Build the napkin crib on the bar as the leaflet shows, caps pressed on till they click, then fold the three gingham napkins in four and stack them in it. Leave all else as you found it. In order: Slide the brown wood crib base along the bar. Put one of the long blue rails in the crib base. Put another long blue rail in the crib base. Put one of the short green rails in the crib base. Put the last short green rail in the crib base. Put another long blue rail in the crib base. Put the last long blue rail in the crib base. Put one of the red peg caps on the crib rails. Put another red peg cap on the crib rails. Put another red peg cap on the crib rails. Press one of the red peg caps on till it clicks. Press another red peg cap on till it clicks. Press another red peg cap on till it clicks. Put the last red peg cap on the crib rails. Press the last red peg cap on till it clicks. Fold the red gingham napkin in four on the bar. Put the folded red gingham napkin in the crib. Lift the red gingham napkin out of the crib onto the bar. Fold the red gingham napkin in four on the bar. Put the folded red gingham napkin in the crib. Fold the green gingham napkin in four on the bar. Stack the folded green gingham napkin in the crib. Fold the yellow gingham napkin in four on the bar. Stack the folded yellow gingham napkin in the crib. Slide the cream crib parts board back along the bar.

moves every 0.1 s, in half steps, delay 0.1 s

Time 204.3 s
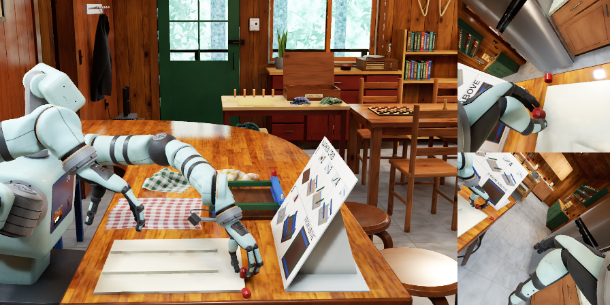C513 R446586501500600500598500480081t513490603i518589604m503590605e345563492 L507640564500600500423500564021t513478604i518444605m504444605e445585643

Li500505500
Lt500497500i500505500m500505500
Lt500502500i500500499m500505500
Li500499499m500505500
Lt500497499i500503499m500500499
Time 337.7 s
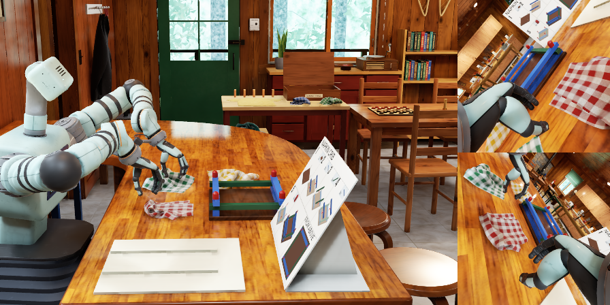C513 R439618648500600500583500555030t512518604i518561605m503561605e396578562 L452625710500600500401500513033t513484605i518438605m504437605e401566786

L503510480500476500500e545498447
L503510480500476500500e544506451
L501512480500476500500
L502514482500476500500
L503526480500480500500
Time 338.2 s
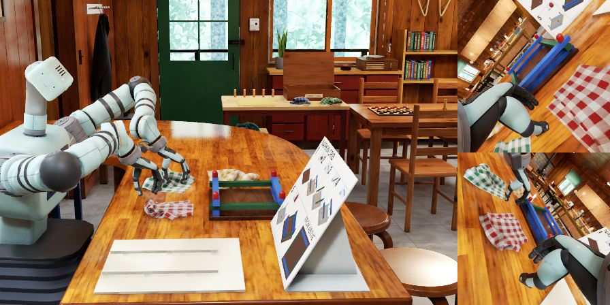C513 R439618647500600500583500555030t512518604i518561605m503561605e396578562 L454628705500600500401500489033t513484605i518438605m504437605e408561775

L501544480500486500500
L500550484500492500500
L500546488
L497536492
L495524493
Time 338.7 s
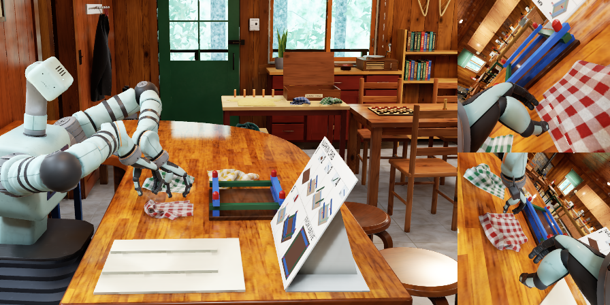C513 R439618647500600500583500555030t512518604i518561605m503561605e396578562 L456639701499600500402499480033t513484605i518438605m504437605e415565766

L494514497
hold
hold
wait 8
L496500499
hold
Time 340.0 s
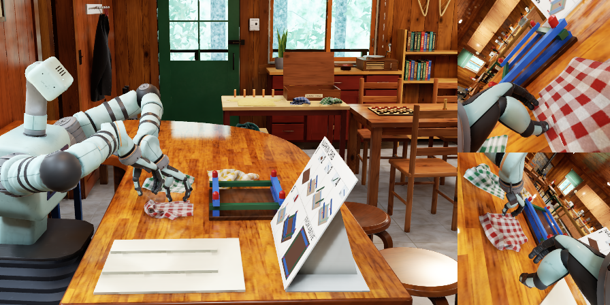C513 R439618647500600500583500555030t512518604i518561605m503561605e396578562 L456642701500600500402500480033t513484605i518438605m504437605e416567765

hold
L494500499
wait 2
L492506497
L493508495
L493504495
hold
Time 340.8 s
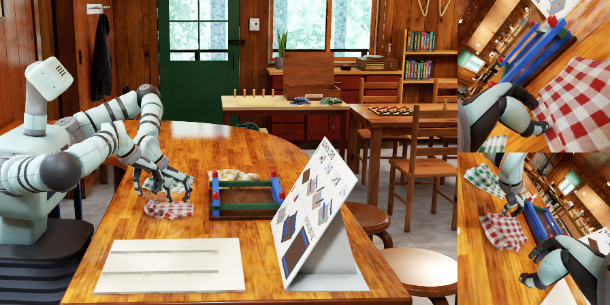C513 R439618647500600500583500555030t512518604i518561605m503561605e396578562 L456642701500600500402500480033t513484605i518438605m504437605e417567764

L494504497
L494506499
L494506499
hold
hold
R496498503 Lt500497500i500503500m500502500
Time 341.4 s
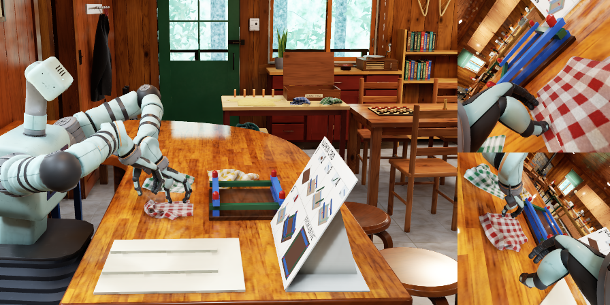C513 R439618647500600500583500555030t512518604i518561605m503561605e396578562 L456643700500600500402500480033t513484604i518438605m504437605e417567764

L494506499t500495500i500505500m500504500
Li500505500m500504500
Lt500495500i500505500m500504500
Lt500495500i500505500m500504500
Lt500495500i500505500m500504500
Lt500495500i500506500m500504500
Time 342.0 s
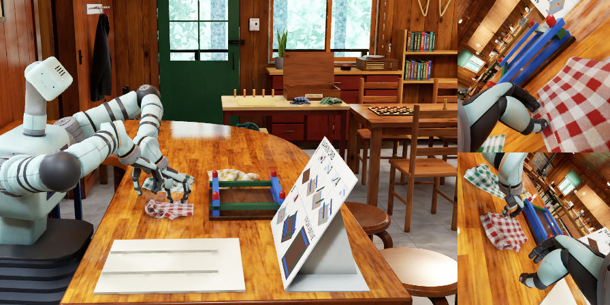C513 R439618647500600500583500555030t512518604i518561605m503561605e396578562 L455643700500600500402500480022t513479605i517445606m504443605e417567764

Lt500495500i500506500m500504500
Lt500495500i500506500m500504500
L496504501t500494500i500506500m500505500
Lt500494500i500506500m500505500
L494506499t500494499i500507499m500505500
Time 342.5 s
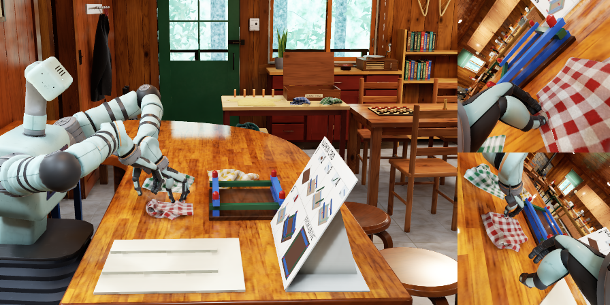C513 R439618647500600500583500555030t512518604i518561605m503561605e396578562 L456643700500600500402500480009t513473605i518453606m504450605e417567764

Lt500494499i500507498m500505500
Lt500494499i500506498m500505500
Lt500495500m500505500
Lt501500500m500505500
Lm500505500
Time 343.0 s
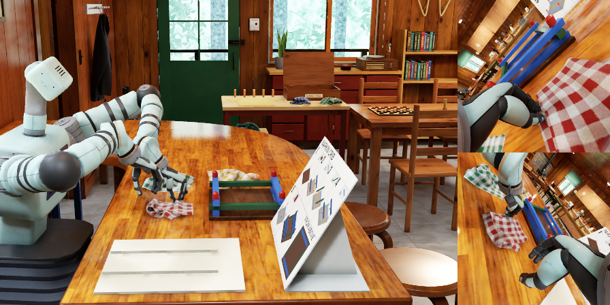C513 R439618647500600500583500555030t512518604i518561605m503561605e396578562 L455643700500600500402500480000t512469605i518458605m504457606e417567764

Lt501493498i499503499m500502499
Lt502482494i499509496m500504497
L494504499t503472488i498515493m500506495
Lt504470485i498518491m500508495
hold
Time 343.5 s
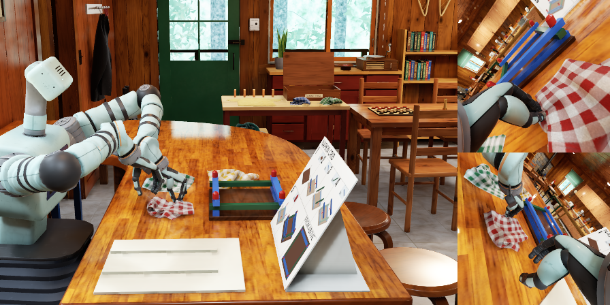C513 R439618647500600500583500555030t512518604i518561605m503561605e396578562 L455643700500600500402500480000t512467605i518458605m503459604e417567764

L496506499
Li498519490
L494506501t505473486
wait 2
L494504499500500500500
L494506499
hold
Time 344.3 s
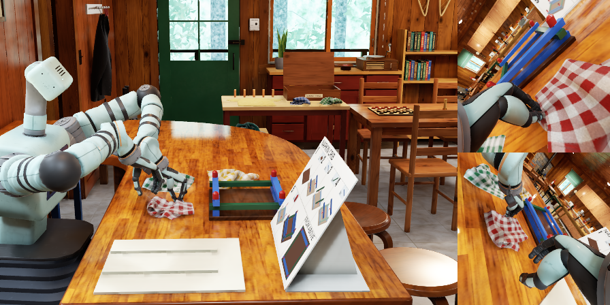C513 R439618647500600500583500555030t512518604i518561605m503561605e396578562 L456643700500600500402500480000t511465604i518457606m502460604e417567764

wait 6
L494500499
L494496499
L494490499
L494484499
L494478499
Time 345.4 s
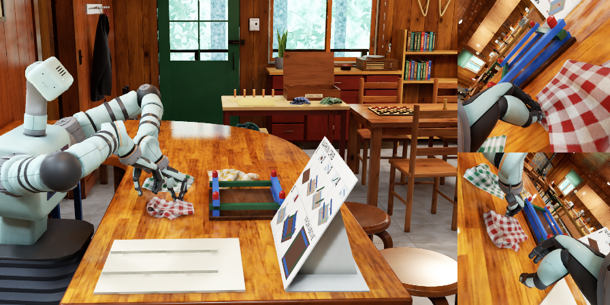C513 R439618647500600500583500555030t512518604i518561605m503561605e396578562 L456642700500600500402500480000t511465604i518457606m502460604e416567764

L494474499
L494470499
L496468499
L494480499
hold
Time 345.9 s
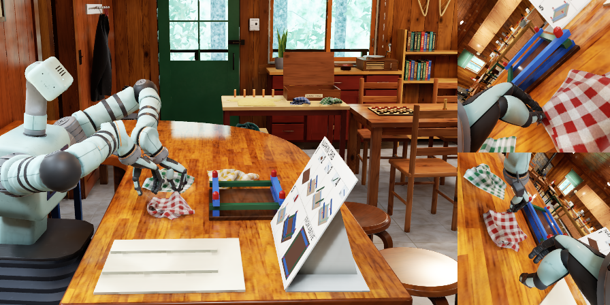C513 R439618647500600500583500555030t512518604i518561605m503561605e396578562 L456634701500600500402500480000t511465604i518457606m502460604e414562765

hold
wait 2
L494498497
L493484495501502496500
L491466491501506492500
L488448486501508490500
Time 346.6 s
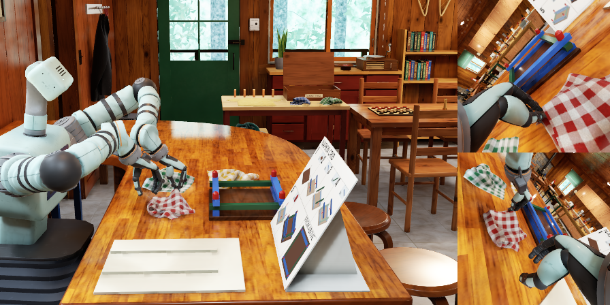C513 R439618647500600500583500555030t512518604i518561605m503561605e396578562 L455632700501600500402501481000t511465604i518457606m502460604e413561765

L486434484502510488500
L484428482502510486500
L484430482502512486500
L488432484500514486500
L490434487498514484500
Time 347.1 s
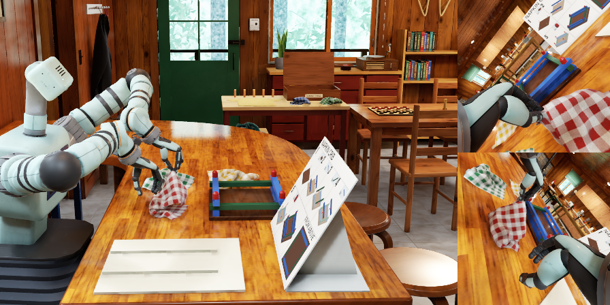C513 R439618647500600500583500555030t512518604i518561605m503561605e396578562 L453615696513599501401513491000t511465604i518457606m502460604e407553765

L491438493496516483500
L492444497496518483500
L494448497494518483500
L494448497494518485500
L494448497496518485500
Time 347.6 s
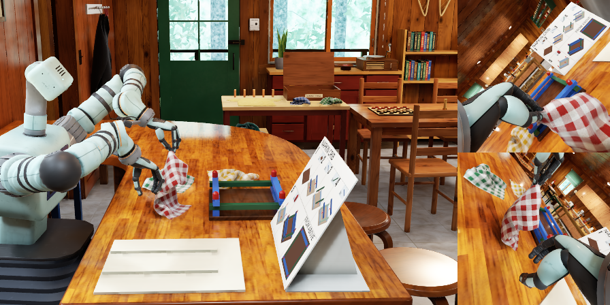C513 R439618647500600500583500555030t512518604i518561605m503561605e396578562 L453598694528596495404528505000t511465604i518458605m502460604e401550772

L494448497494518483500
L494448497494520483500
L494450497494520483500
L496450498494518483500
L496448498494518483500
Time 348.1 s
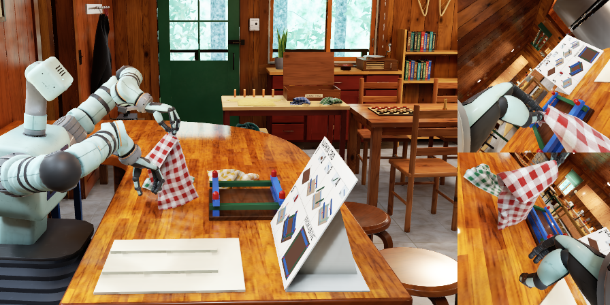C513 R439618647500600500583500555030t512518604i518561605m503561605e396578562 L454583694541590484412543521000t511465604i518458605m502460604e396553780

L494448497494518483500
L494448497494520485500
L494448497494520485500
L494448499494518483500
L496450498494518483500
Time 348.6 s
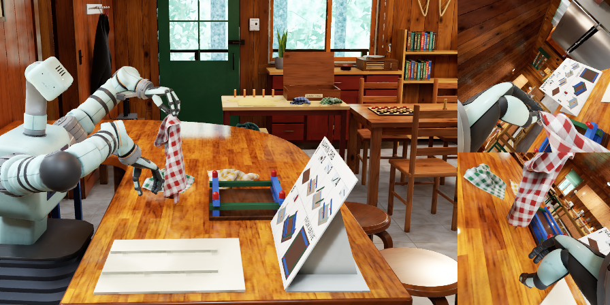C513 R439618647500600500583500555030t512518604i518561605m503561605e396578562 L455569693550582472425557533000t511465604i518458605m502460604e392556786

L496450498496518483500
L494454497496518485500
L496462498495514489500
L496474498497510492500e523510491
L494482497497508494500
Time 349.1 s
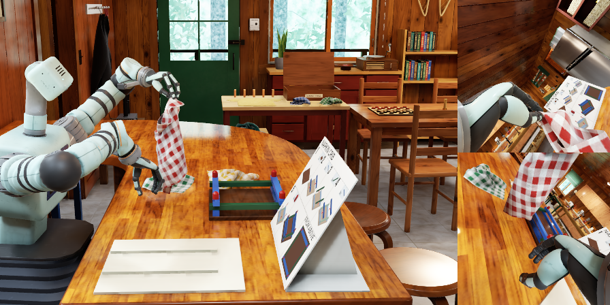C513 R439618648500600500583500555030t512518604i518561605m503561605e396578562 L455556693556573461440568541000t510466604i518458605m502459604e390558789

L492490497
hold
hold
hold
hold
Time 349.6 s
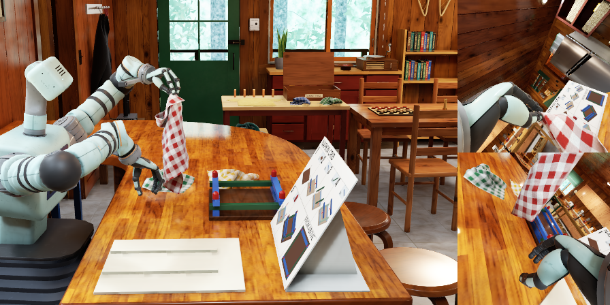C513 R439618648500600500583500555030t512518604i518561605m503561605e396578562 L455554693557571458443571542000t510466604i518459605m502459604e389558790

hold
hold
hold
hold
hold
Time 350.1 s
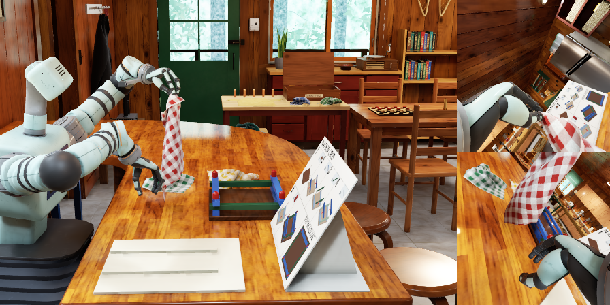C513 R439618648500600500583500555030t512518604i518561605m503561605e396578562 L455554693557571458443571542000t510466604i518459605m502459604e389558790

hold
hold
hold
hold
hold
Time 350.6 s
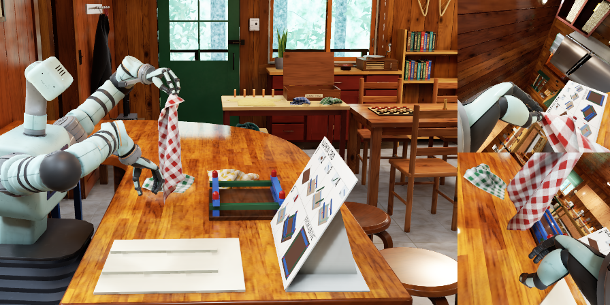C513 R439618648500600500583500555030t512518604i518561605m503561605e396578562 L455554693557571458443571542000t510466604i518459605m502459604e389558790

L492498497
hold
hold
hold
hold
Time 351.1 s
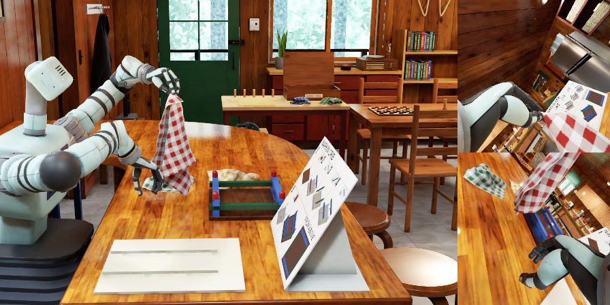C513 R439618647500600500583500555030t512518604i518561605m503561605e396578562 L455554692557571458443571542000t510466604i518459605m502459604e389558790

hold
hold
hold
hold
hold
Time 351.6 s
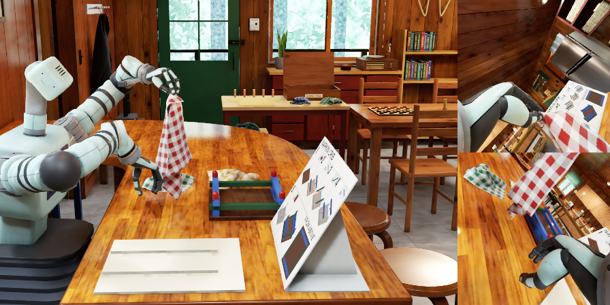C513 R439618648500600500583500555030t512518604i518561605m503561605e396578562 L455554692557571458443571542000t510466604i518459605m502459604e389558790

hold
hold
hold
hold
hold
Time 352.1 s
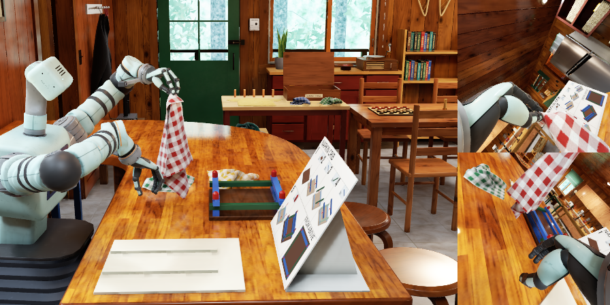C513 R439618648500600500583500555030t512518604i518561605m503561605e396578562 L455554692557571458443571542000t510466604i518459605m502459604e389558790

hold
hold
hold
hold
hold
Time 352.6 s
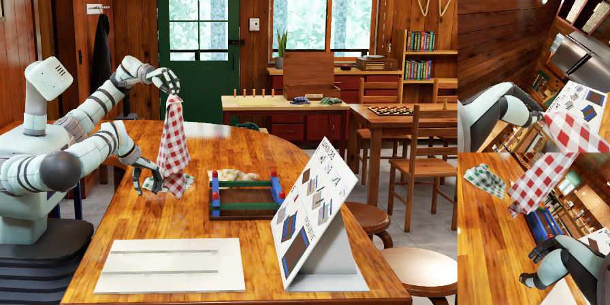C513 R439618648500600500583500555030t512518604i518561605m503561605e396578562 L455554692557571458443571542000t510466604i518459605m502459604e389558790

hold
hold
hold
hold
hold
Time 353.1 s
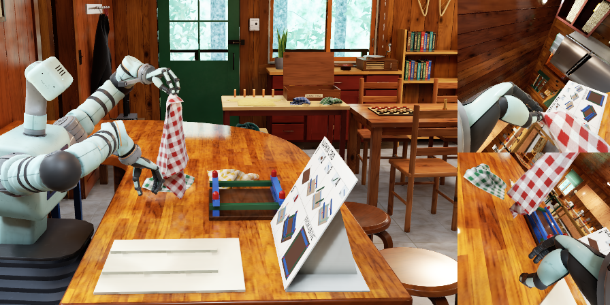C513 R439618648500600500583500555030t512518604i518561605m503561605e396578562 L455554692557571458443571542000t510466604i518459605m502459604e389558790

hold
hold
hold
hold
hold
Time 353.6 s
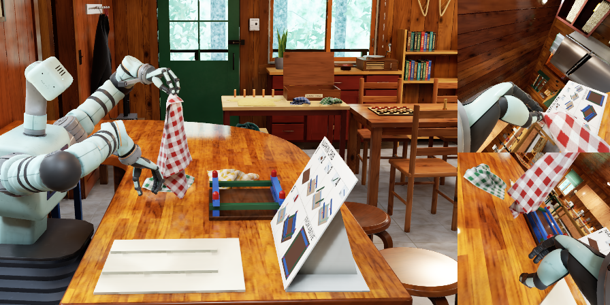C513 R439618648500600500583500555030t512518604i518561605m503561605e396578562 L455554692557571458443571542000t510466604i518459605m502459604e389558790

hold
hold
hold
hold
hold
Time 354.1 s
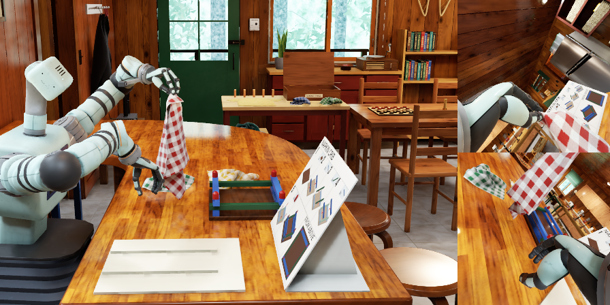C513 R439618648500600500583500555030t512518604i518561605m503561605e396578562 L455554692557571458443571542000t510466604i518459605m502459604e389558790

hold
hold
hold
hold
hold
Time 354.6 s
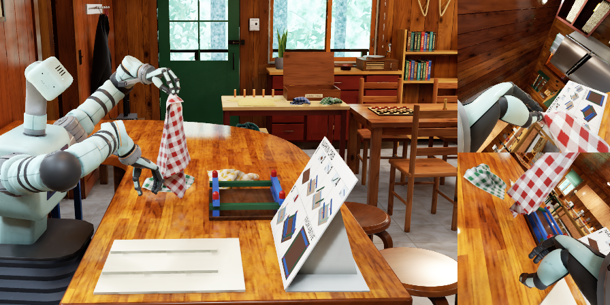C513 R439618648500600500583500555030t512518604i518561605m503561605e396578562 L455554692557571458443571542000t510466604i518459605m502459604e389558790

hold
hold
hold
hold
hold
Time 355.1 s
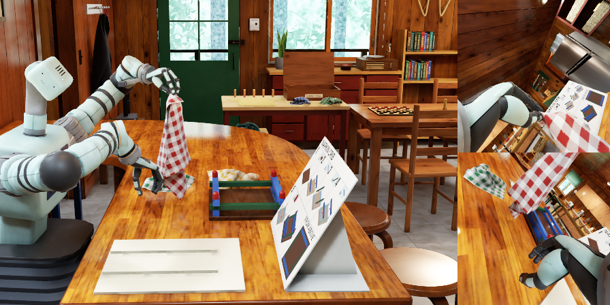C513 R439618648500600500583500555030t512518604i518561605m503561605e396578562 L455554692557571458443571542000t510466604i518459605m502459604e389558790

hold
hold
hold
hold
hold
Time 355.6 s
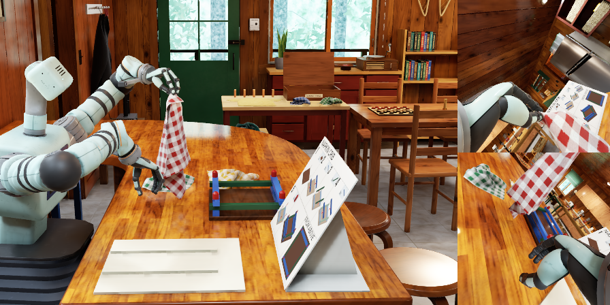C513 R439618648500600500583500555030t512518604i518561605m503561605e396578562 L455554692557571458443571542000t510466604i518459605m502459604e389558790

hold
hold
R494498503498496498500 L494498499500502500500
R493496505499490494500 L494498499500506500500
R491494507497484492500 L494498499500510500500
R491492507497482490500 L496500499500510500500
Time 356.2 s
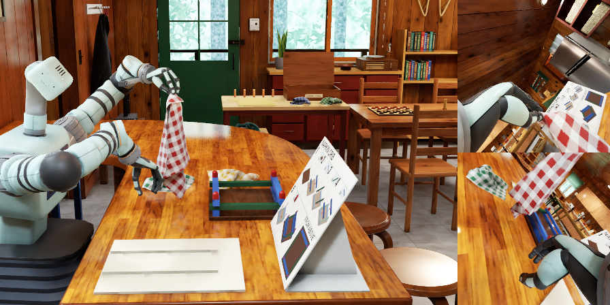C513 R439618648502600499581499558030t512518604i518561605m503561605e396578562 L455554693556571457444571543000t510466604i518459605m502459604e389558790

R491490509497480490500 L496500499500510500500
R491492509497480490500 L496500498500512500500
R489494509498480488500 L496500498500512500500
R489492507498478488500 L496500498500512500500
R491492507497478490500 L494500497500512502500
